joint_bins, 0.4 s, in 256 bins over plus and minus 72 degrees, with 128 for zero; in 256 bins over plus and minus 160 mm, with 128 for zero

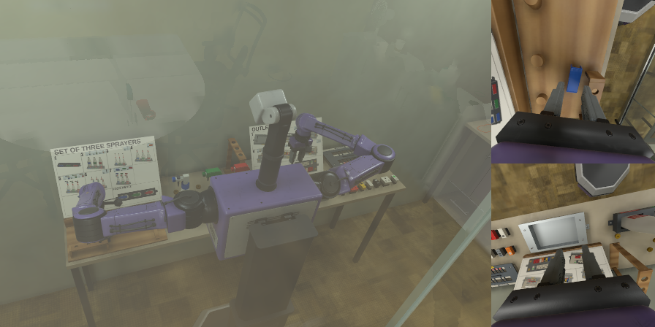R joints 131 82 53 124 -49 -109 73, 404 -336 275, 1 0 -100, -4 100 0, 34. L joints 87 92 65 96 -72 -75 112, 372 539 67, -4 0 -100, -100 7 4, 35. Torso joints 824. Base. Camera -717 455 1361, 68 -33 -65, -34 -93 12

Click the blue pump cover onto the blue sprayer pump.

128 129 128 129 128 128 128 92 125 118 124 118 133 125 129 94 128 128 128 128
